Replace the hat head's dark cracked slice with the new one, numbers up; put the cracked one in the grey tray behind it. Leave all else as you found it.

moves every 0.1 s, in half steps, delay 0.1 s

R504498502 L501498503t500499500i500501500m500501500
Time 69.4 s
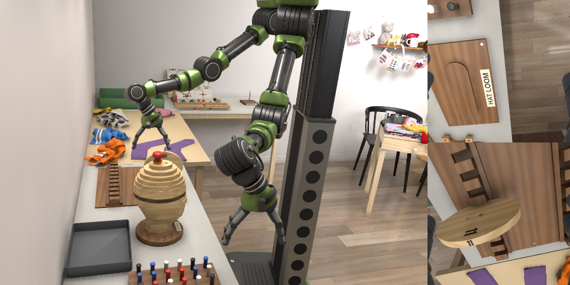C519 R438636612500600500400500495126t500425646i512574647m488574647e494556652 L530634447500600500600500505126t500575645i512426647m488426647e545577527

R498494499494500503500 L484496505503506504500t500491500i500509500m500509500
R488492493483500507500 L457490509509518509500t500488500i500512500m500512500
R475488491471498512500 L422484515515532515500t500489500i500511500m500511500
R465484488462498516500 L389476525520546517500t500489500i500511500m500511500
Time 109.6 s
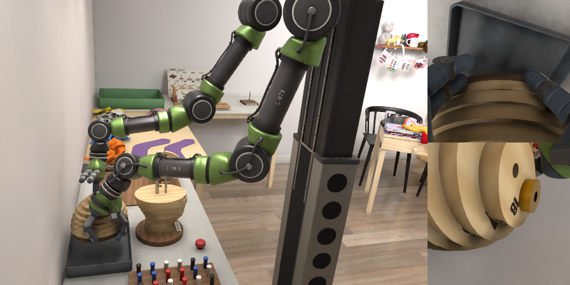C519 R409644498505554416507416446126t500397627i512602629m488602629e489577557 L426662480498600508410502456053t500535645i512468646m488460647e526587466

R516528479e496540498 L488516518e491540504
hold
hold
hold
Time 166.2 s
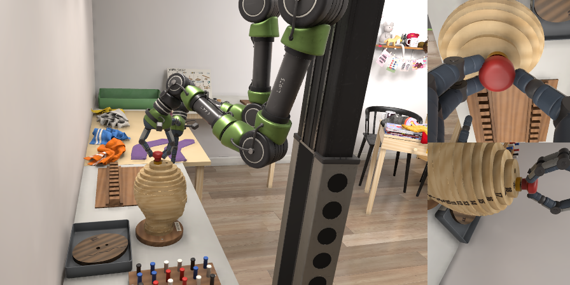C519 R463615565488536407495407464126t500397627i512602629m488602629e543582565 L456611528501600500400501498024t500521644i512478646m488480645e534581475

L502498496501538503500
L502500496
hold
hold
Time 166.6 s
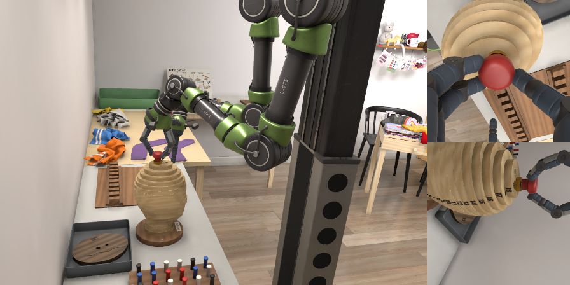C519 R463615565488536407495407464126t500397627i512602629m488602629e543582565 L456611529500600500402500521023t500520644i512478646m488481645e536581472

L503500495500520500500
L503500495500536500500
L503500495500534500500
Lt500477490i500523492m500516494
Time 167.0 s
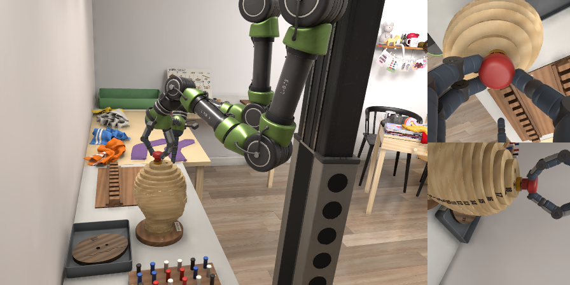C519 R463615565488536407495407464126t500397627i512602629m488602629e543582565 L456611529500600500406500535023t500520644i512477646m488482645e537582471

hold
L500502491
hold
Lt500483493i500518494m500511496
L500500491t500494498i500506498m500504499
Lt500501500i500499500m500499500
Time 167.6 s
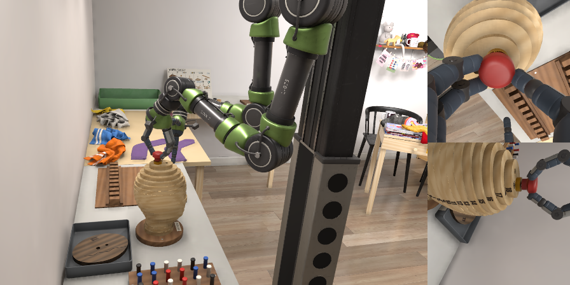C519 R463615565488536407495407464126t500397627i512602629m488602629e543582565 L456611529500600501407499537023t500520644i512477646m488483645e537582470

L500498491t500502500i500498500m500498500
Lt500503500i500497500m500497500
Lt500504500i500496500m500497500
L502498496t500513501i500490500m500487500
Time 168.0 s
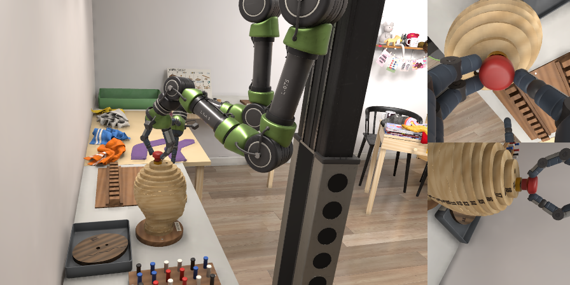C519 R463615565488536407495407464126t500397627i512602629m488602629e543582565 L456611528500600500408500538030t500523644i512474646m488478646e537582470

L503494499i500492500m500485500
L504488500
L504464500m500496500
L506440497500496500500
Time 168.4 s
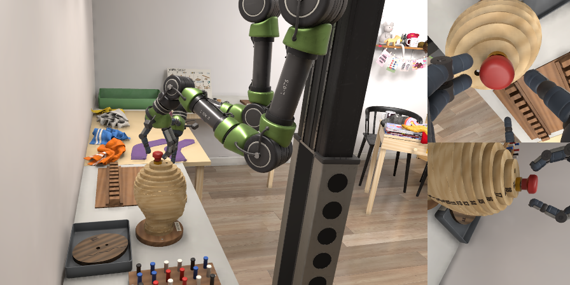C519 R463615565488536407495407464126t500397627i512602629m488602629e543583565 L456609528500600500408500538052t500535645i512466646m488464646e537582470

L517432493500484500500
L528440490500470500500
L539454487500462500500
L542464484500456500500
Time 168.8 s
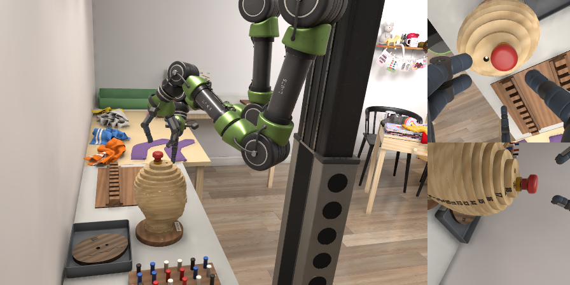C519 R463615565488536407495407464126t500397627i512602629m488602629e543582565 L459598527500600500404500527053t500535645i512466646m488465646e535581472

L544470485498456499500
L542472484498454499500
L542472484500454500500
L542472484500456500500
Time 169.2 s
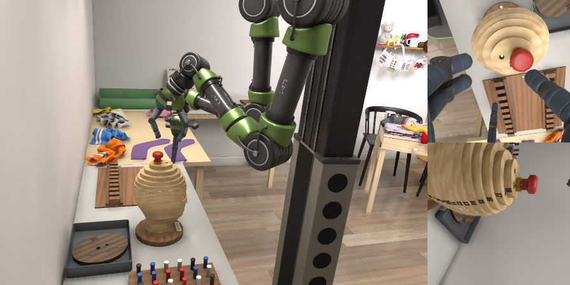C519 R463615565488536407495407464126t500397627i512602629m488602629e543582565 L466593525500600500400500500053t500535645i512466646m488465646e537581473

L539474487500462500500
L532480490500468500500
L522488493500480500500
hold
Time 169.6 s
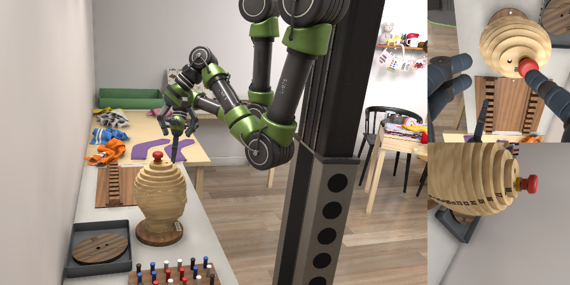C519 R463615565488536407495407464126t500397627i512602629m488602629e543582565 L473589523499600500403499477053t500535645i512466646m488465646e538582473

hold
hold
hold
hold
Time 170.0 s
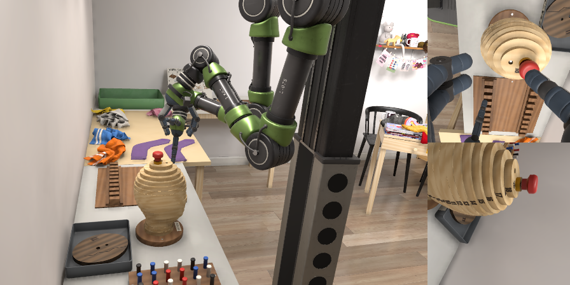C519 R463615565488536407495407464126t500397627i512602629m488602629e543582565 L473589523499600500403500475053t500535645i512466646m488465646e538581473

hold
hold
hold
hold
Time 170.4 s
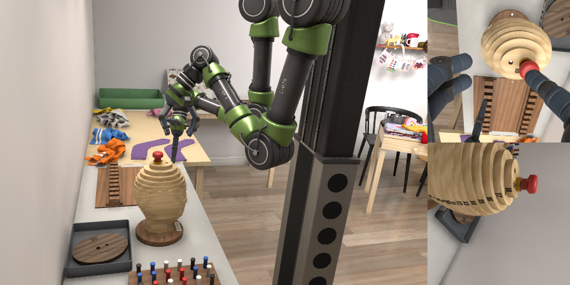C519 R463615565488536407495407464126t500397627i512602629m488602629e543582565 L473589523500600500403500475053t500535645i512466646m488465646e538581473

done
